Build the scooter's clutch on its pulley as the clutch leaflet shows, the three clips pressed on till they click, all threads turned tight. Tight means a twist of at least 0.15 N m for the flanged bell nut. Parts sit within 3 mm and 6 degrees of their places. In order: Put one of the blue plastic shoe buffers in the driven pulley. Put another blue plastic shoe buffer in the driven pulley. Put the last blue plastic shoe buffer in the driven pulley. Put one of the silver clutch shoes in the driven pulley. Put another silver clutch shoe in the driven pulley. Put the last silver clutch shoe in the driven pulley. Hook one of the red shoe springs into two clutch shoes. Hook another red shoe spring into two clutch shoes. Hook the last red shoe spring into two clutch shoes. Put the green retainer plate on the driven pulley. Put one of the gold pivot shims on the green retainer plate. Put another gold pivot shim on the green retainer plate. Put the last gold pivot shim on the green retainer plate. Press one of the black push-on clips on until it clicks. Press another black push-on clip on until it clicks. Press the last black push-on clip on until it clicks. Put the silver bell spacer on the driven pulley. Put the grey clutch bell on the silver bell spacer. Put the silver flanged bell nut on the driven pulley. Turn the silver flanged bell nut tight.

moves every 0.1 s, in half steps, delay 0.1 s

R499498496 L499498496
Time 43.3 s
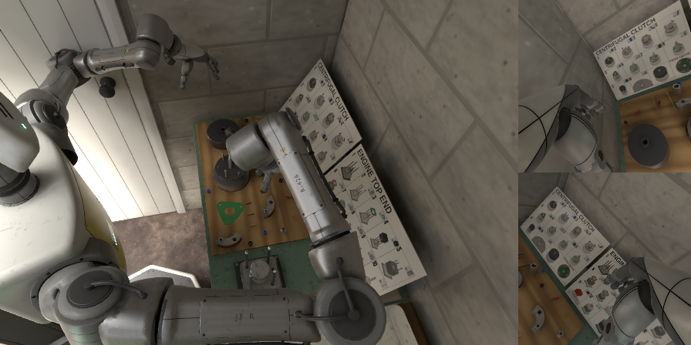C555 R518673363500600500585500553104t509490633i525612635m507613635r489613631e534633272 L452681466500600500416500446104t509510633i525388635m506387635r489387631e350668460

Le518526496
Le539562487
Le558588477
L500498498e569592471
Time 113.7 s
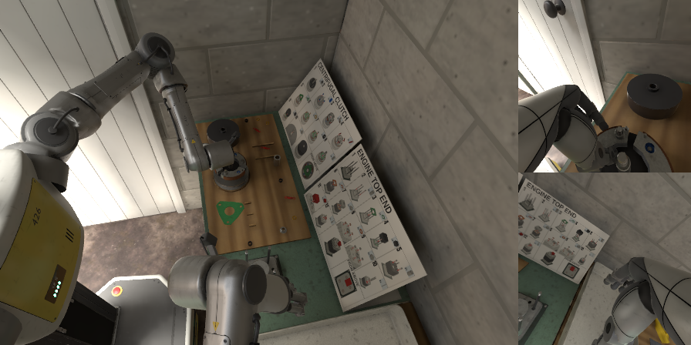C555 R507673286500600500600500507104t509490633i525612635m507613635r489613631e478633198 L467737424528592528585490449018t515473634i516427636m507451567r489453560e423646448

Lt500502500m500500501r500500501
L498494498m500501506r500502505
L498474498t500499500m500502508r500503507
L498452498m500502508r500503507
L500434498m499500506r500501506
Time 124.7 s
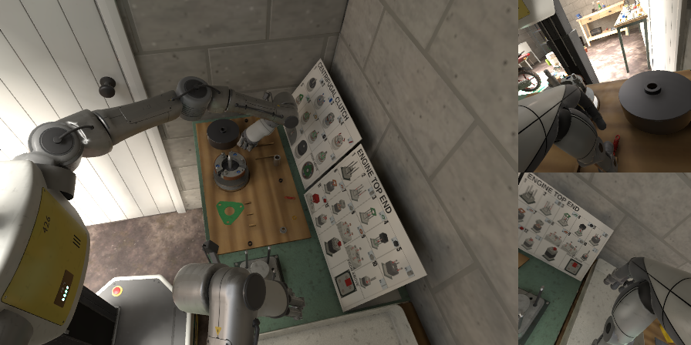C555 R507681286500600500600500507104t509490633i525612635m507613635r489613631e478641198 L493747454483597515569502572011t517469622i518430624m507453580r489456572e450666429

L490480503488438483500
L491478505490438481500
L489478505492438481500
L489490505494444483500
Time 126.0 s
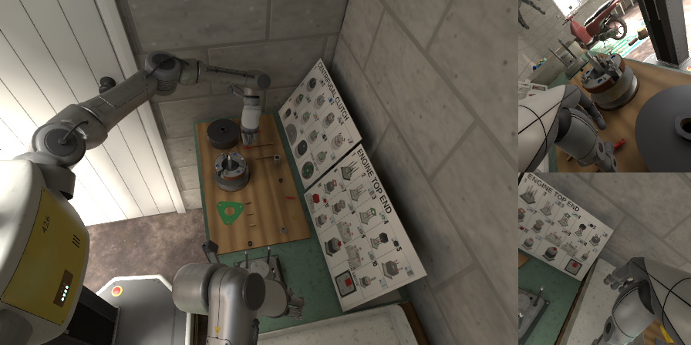C555 R507681286500600500600500507104t509490633i525612635m507613635r489613631e478641197 L492745456500600498504502600011t517469622i518430624m507453580r489456572e427659446

hold
hold
L499510506508488501500
L500522514516476500500
L500528516520470501500e491494507
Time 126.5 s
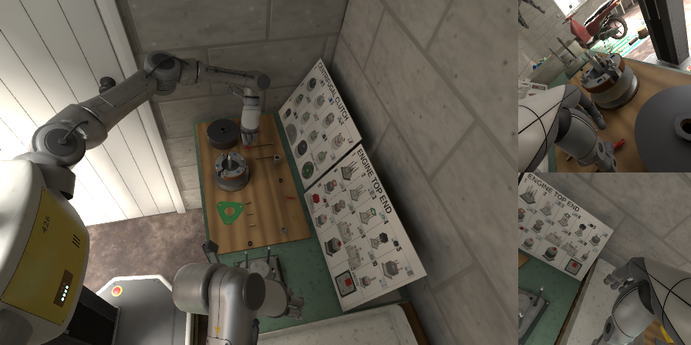C555 R507681286500600500600500507104t509490633i525612635m507613635r489613631e478641197 L492747457499600501499499600011t517469622i518430624m507453580r489456572e425659447

L502526512520470501500e491488505
L502522504516476500500
L500516500512484500500
L498510498
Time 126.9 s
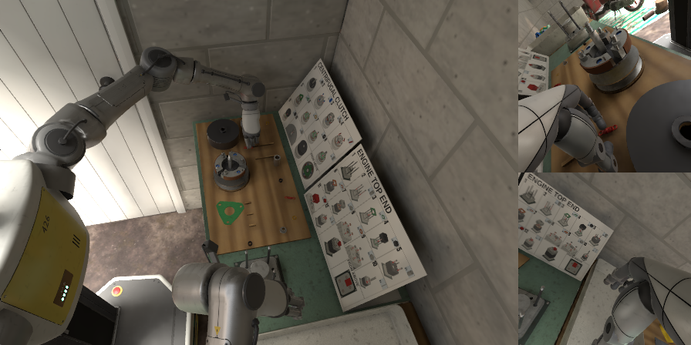C555 R507681286500600500600500507104t509490633i525612635m507613635r489613631e478641197 L492752460497599513480487597011t517469622i518430624m507453580r489456572e423657448

L498502498
Li500499500
hold
hold
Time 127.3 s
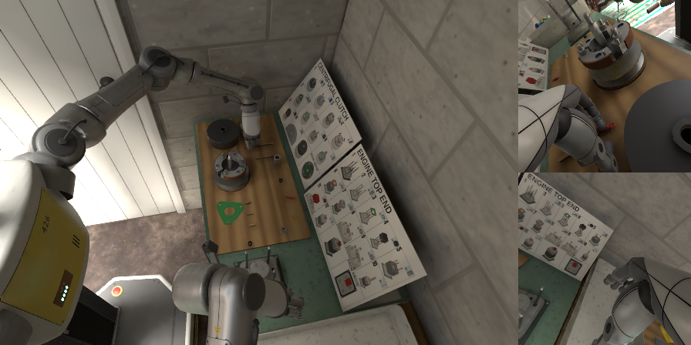C555 R507681286500600500600500507104t509490633i525612635m507613635r489613631e478641197 L492753460496599515479485597011t517469622i518431624m507453580r489456572e423657448

hold
hold
L498498500i500499500
hold
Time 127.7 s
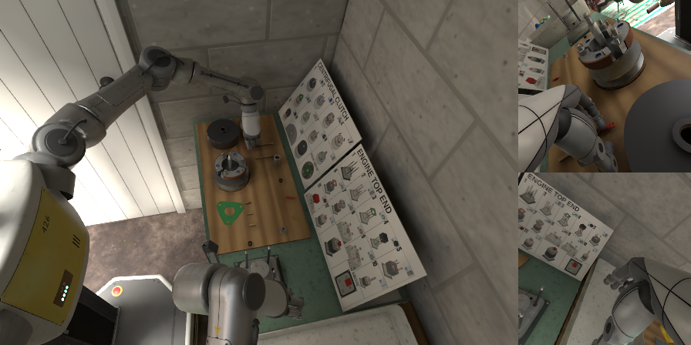C555 R507681286500600500600500507104t509490633i525612635m507613635r489613631e478641197 L492753460496599515479485597011t517469622i518431623m507453580r489456572e423657448

L498498502
L498494502i499499501
L498478500
L500460498
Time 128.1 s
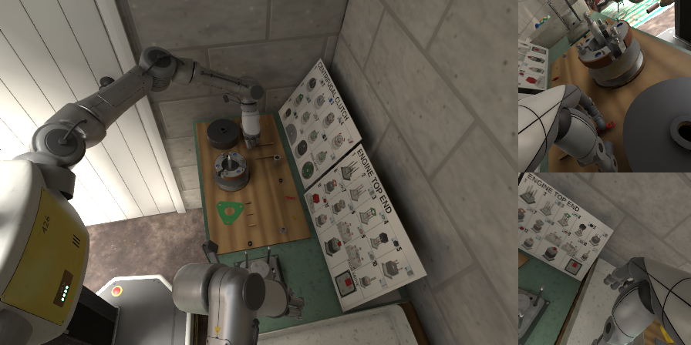C555 R507681286500600500600500507104t509490633i525612635m507613635r489613631e478641197 L492753461496599515479485597011t517469622i518430624m507453580r489456572e422656448

L500452498i500501500
L498458498
L498476498
L498490498
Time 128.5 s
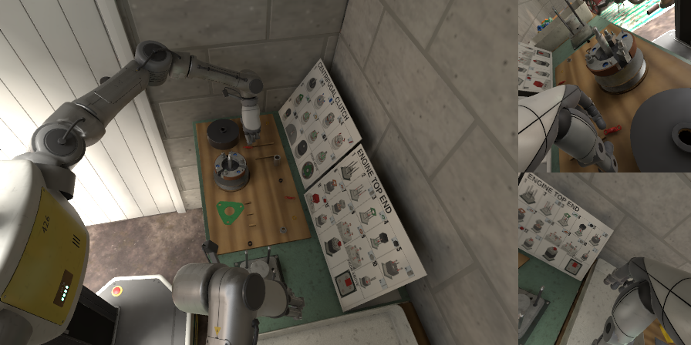C555 R507681286500600500600500507104t509490633i525612635m507613635r489613631e478641197 L492745461497599515479485597011t517469622i518430624m507453580r489456572e420652450

hold
hold
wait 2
L498496498
hold
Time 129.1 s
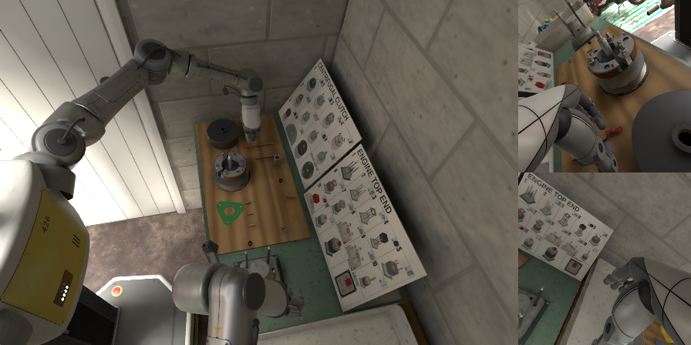C555 R507681286500600500600500507104t509490633i525612635m507613635r489613631e478641197 L492744461497599515479485597011t517469622i518430624m507453580r489456572e420652450

L500496498
hold
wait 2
L495480489490516497500
L493470479477532497500
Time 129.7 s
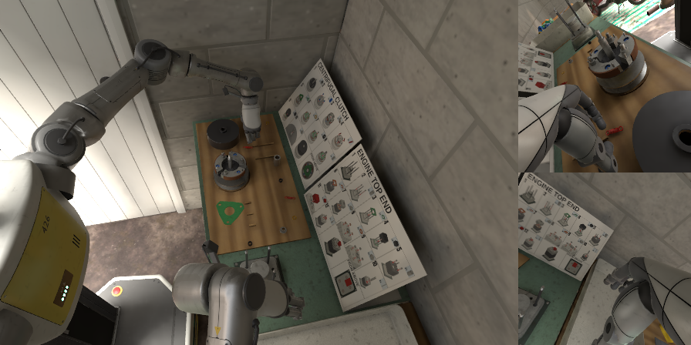C555 R507681286500600500600500507104t509490633i525612635m507613635r489613631e478641197 L492744461497599514479485597011t517469622i518430624m507453580r489456572e421652450

L493490477475536497500
L495520480480530499500
L496524486488518500500
L499508492494508501500
